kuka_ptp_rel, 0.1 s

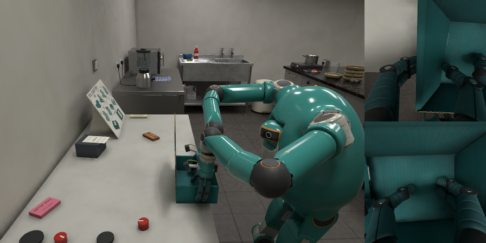R joints 95 25 -85 98 -114 82 1, 453 39 22, 34 -4 -94, 7 -100 7, 43, tips 0 -30 145, 12 30 147, -12 30 147. L joints 73 61 -65 118 -105 86 -14, 423 185 36, 12 2 -99, 8 -100 -1, 45, tips 0 42 146, 12 -20 147, -12 -20 147. Torso joints 477. Base. Camera 469 1003 636, 3 -93 -36, -100 -4 2

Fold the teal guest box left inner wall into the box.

R: GRIP(55.0)
L: PTP_REL {A1 -0.04, A2 0.08, A3 0.01, A4 -0.01, A5 0.00, A6 -0.04, A7 -0.09}
L: GRIP(41.1)
L: SET_thumb({thumb_x 0.0, thumb_y -4.9, thumb_z -0.5})
L: SET_index({index_x 0.0, index_y 1.7, index_z -1.4})
L: SET_middle({middle_x 0.0, middle_y 1.6, middle_z -1.3})
